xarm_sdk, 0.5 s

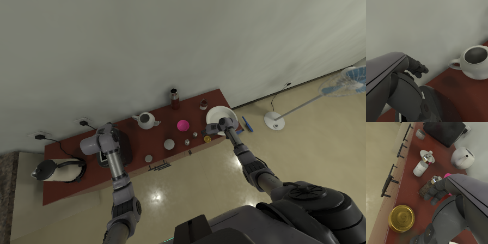R 382 -301 73, 0 0 -100, 35 94 0, 72, tips 15 3 125, 24 91 125, 5 90 125, -11 40 66, -27 38 60. L 547 297 276, 0 0 -100, -100 0 0, 96, tips 15 12 123, 26 -105 124, 5 -106 125, -16 -106 122, -40 -102 103. Base. Camera 212 -20 1003, 34 -13 -93, -35 -94 0
right.set_servo_cartesian([382.2, -300.6, 73.2, -179.8, 0.2, 159.7])
right.set_gripper_position(639)
right.move_thumb(15.1, 3.1, 124.5)
right.move_index(24.5, 90.6, 125.0)
right.move_middle(5.0, 90.1, 125.3)
right.move_ring(-11.3, 39.9, 66.5)
right.move_little(-27.0, 37.6, 60.0)
left.set_servo_cartesian([547.5, 296.6, 275.7, -180.0, 0.0, -90.0])
left.set_gripper_position(850)
left.move_thumb(15.0, 12.0, 123.1)
left.move_index(25.9, -105.4, 124.4)
left.move_middle(5.0, -106.2, 125.3)
left.move_ring(-16.1, -106.3, 121.7)
left.move_little(-39.7, -102.0, 103.2)
base.move(0.0, 0.0, 0.0)

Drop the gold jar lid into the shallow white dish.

right.set_servo_cartesian([359.0, -292.3, 33.5, -179.8, 0.2, 159.7])
right.move_thumb(15.3, 3.3, 123.9)
right.move_index(24.4, 91.0, 125.4)
right.move_middle(5.0, 90.0, 125.3)
right.move_ring(-11.3, 39.9, 66.6)
right.move_little(-27.1, 37.6, 60.0)
left.set_servo_cartesian([547.4, 296.6, 275.6, -180.0, 0.0, -90.0])
base.move(0.0, 0.3, 0.0)
